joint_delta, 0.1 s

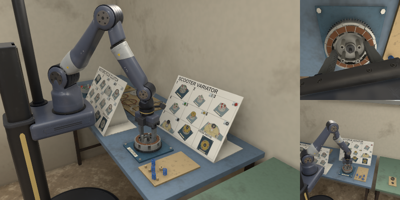R joints 49 50 98 0 32 -67, 328 -310 60, 0 0 -100, 30 -95 0, 65. Torso joints 574. Base. Camera -159 -1182 639, 47 80 -37, 86 -51 -2

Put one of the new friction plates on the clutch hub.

R499505499501496500504 B500500500
